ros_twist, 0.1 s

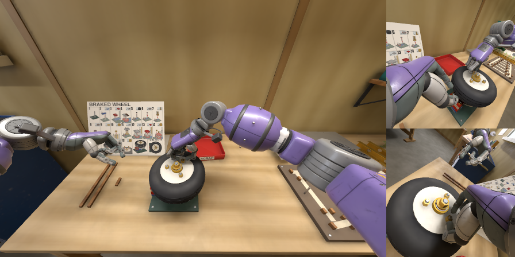R 500 39 984, 0 0 -100, -2 100 0, 11, tips 17 28 106, 18 66 108, 6 43 74, -10 40 66. L 454 247 1046, -32 -67 -67, -90 43 0, 9, tips 15 -30 125, 15 -64 125, 6 -44 74, -10 -40 66. Base. Head 0 34. Camera 164 0 1360, 83 0 -56, 0 -100 0

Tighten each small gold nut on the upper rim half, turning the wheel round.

right_twist: {linear: {x: 0.000, y: 0.001, z: -0.024}, angular: {x: 0.00, y: 0.00, z: -0.03}}
right_gripper: {position: 0.011}
right_thumb: {thumb_x: 0.000, thumb_y: 0.000, thumb_z: 0.000}
right_index: {index_x: 0.000, index_y: 0.000, index_z: 0.000}
right_middle: {middle_x: 0.000, middle_y: 0.000, middle_z: 0.000}
right_ring: {ring_x: 0.000, ring_y: 0.000, ring_z: 0.000}
left_twist: {linear: {x: 0.000, y: 0.000, z: 0.000}, angular: {x: 0.00, y: 0.00, z: 0.00}}
left_gripper: {position: 0.009}
left_thumb: {thumb_x: 0.000, thumb_y: 0.000, thumb_z: 0.000}
left_index: {index_x: 0.000, index_y: 0.000, index_z: 0.000}
left_middle: {middle_x: 0.000, middle_y: 0.000, middle_z: 0.000}
left_ring: {ring_x: 0.000, ring_y: 0.000, ring_z: 0.000}
cmd_vel: {linear: {x: 0.000, y: 0.000}, angular: {z: 0.00}}
head: {pan: 0.00, tilt: 0.00}
